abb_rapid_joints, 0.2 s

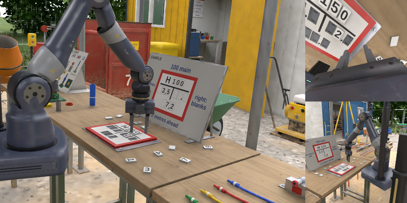R joints -14 38 99 1 42 -58, 456 104 63, 0 1 -100, 95 -31 0, 45. Torso joints 516. Base. Camera 70 -1060 486, 34 91 -24, 94 -34 6
MoveAbsJ [-14.3,38.5,99.2,1.0,42.0,-58.3], vmax, fine, tool0;
g_MoveTo 44.7;
Set_torso [516.2];
Set_base [0.0,0.0,0.0];

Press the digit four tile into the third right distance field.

MoveAbsJ [-8.9,39.2,97.8,0.7,42.7,-42.7], vmax, fine, tool0;
